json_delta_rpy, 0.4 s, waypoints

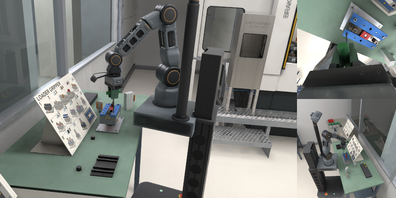R 286 213 1064, -1 0 -100, 80 -60 0, 17. Base. Camera -262 1348 1516, 28 -89 -34, -94 -32 6

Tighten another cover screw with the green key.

{"arm": {"position": {"x": 1.8, "y": -2.2, "z": -0.2}, "rotation": {"roll": -0.3, "pitch": -0.4, "yaw": -55.5}, "grip": 0.00}, "base": {"forward": 0.2, "left": 0.0, "turn_left": 0.0}}
